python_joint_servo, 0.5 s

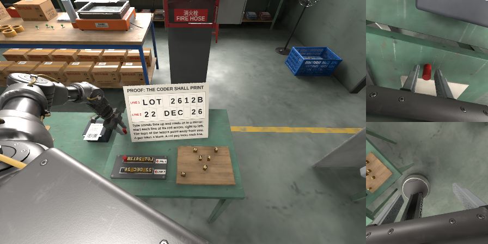R joints -34 145 34 124 -53 27 165, 440 -317 396, 0 0 -100, 0 -100 0, 110. L joints 61 65 -102 61 -42 23 28, 447 591 18, 13 -28 -95, 90 44 0, 34. Torso joints 911. Base. Head 28 50. Camera 118 36 742, 57 30 -77, 47 -88 0
right.servo_j([-0.600, 2.528, 0.593, 2.156, -0.919, 0.467, 2.884])
right.gripper.move(0.110)
left.servo_j([1.059, 1.130, -1.783, 1.058, -0.727, 0.400, 0.492])
left.gripper.move(0.034)
torso.move(0.911)
base.move(0.000, 0.000, 0.000)
head.move(0.487, 0.871)

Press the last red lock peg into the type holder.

left.servo_j([1.061, 1.130, -1.783, 1.058, -0.730, 0.400, 0.492])
left.gripper.move(0.009)
head.move(0.485, 0.871)
